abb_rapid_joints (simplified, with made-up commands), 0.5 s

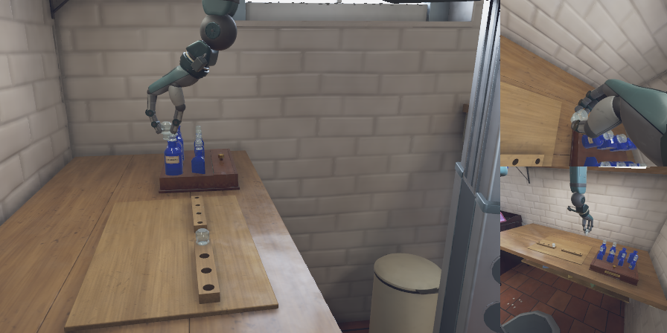R joints -2 65 109 -33 0, 581 34 992, 5 1 -100, 100 3 5, 15, tips 15 29 124, 24 59 126, 6 61 125. Torso joints 947. Camera 145 840 1159, 28 -92 -28, -96 -29 0
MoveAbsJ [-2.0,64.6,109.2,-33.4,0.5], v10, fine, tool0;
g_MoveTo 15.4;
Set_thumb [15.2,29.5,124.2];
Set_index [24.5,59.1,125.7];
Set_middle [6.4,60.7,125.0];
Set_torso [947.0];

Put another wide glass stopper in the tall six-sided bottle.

MoveAbsJ [9.5,65.1,97.9,-22.9,-0.1], v300, fine, tool0;
g_MoveTo 0.3;
Set_thumb [17.2,43.5,120.2];
Set_index [22.8,51.7,123.2];
Set_middle [6.3,55.7,123.0];
